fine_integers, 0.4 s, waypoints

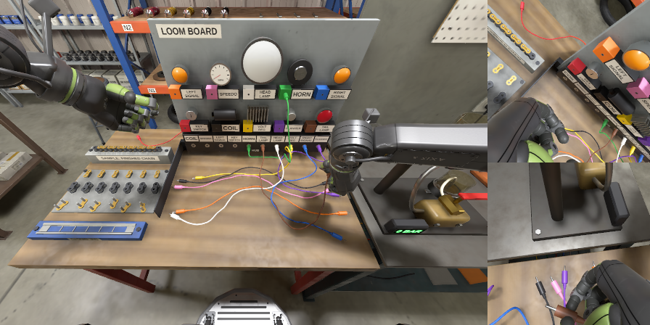R 440 -251 115, 59 20 -78, -41 -76 -50, 1, tips 18 35 106, 19 56 108, 6 45 63, -11 43 56, -22 42 51. L 453 186 318, 19 -89 -42, -54 -45 71, 10, tips 18 -29 106, 17 -65 108, 7 -44 74, -10 -40 66, -22 -39 59. Base. Head 0 47. Camera 102 1 532, 68 0 -73, 0 -100 0
43971,-25074,11527,-25227,7996,-7509,89,1787,3484,10578,1851,5650,10776,638,4496,6271,-1057,4263,5604,-2215,4197,5108,45348,18571,31755,19922,-4714,5656,1035,1758,-2905,10636,1747,-6511,10763,662,-4368,7398,-981,-4039,6591,-2162,-3860,5938,0,0,0,-3,8215

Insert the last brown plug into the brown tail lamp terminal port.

50971,-23076,11527,-23172,5393,-7884,49,1887,4486,10073,2060,4648,10164,635,4479,6267,-1075,4275,5566,-2174,4202,5119,45379,18560,31722,19927,-4714,5656,1056,1760,-2898,10637,1718,-6545,10758,661,-4371,7410,-984,-4041,6572,-2122,-3894,5951,0,8,4,19,8215
